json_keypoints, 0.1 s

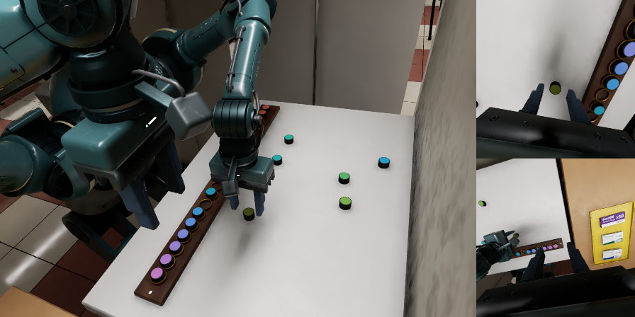R 400 -311 280, 0 0 -100, 0 -100 0, 44. L 386 -97 36, 0 -1 -100, -100 0 0, 44. Base. Camera 607 -492 532, -38 67 -63, 91 40 -12
{"right": {"points": [399.8, -310.9, 400.1, 399.7, -279.1, 280.1, 399.7, -342.8, 280.1]}, "left": {"points": [386.0, -96.3, 156.5, 353.4, -97.2, 36.6, 417.9, -97.2, 36.4]}, "base": [0.0, 0.0, 0.000]}

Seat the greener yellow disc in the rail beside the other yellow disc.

{"right": {"points": [399.5, -310.9, 400.1, 399.4, -279.1, 280.1, 399.5, -342.8, 280.1]}, "left": {"points": [386.5, -95.4, 151.5, 355.9, -96.4, 31.6, 416.4, -96.4, 31.4]}, "base": [-0.2, 0.1, 0.000]}
